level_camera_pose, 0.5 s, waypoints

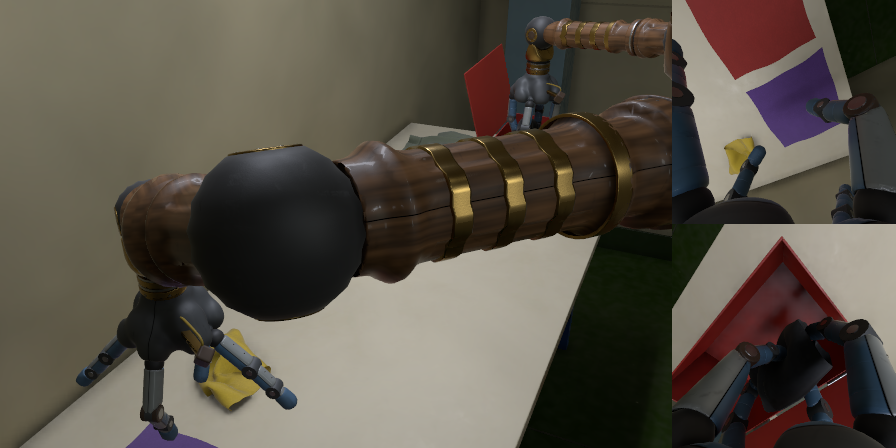R 508 697 1762, 0 100 -1, -89 0 46, 12, tips 0 -7 176, 52 0 179, 2 25 184, -53 0 179. L -231 639 704, 0 100 0, -19 0 -98, 89, tips 0 54 179, 146 0 157, 0 -54 179, -146 0 158. Base. Camera 870, -2 47 88, 100 4 0
R627674690500600499411500546012t500500500i500500500m500500500r500500500 L442660426500600500481500402089t500500500i500500500m500500500r500500500 B500500500

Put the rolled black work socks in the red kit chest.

R627693691500600500411500546001t500506497m498488495
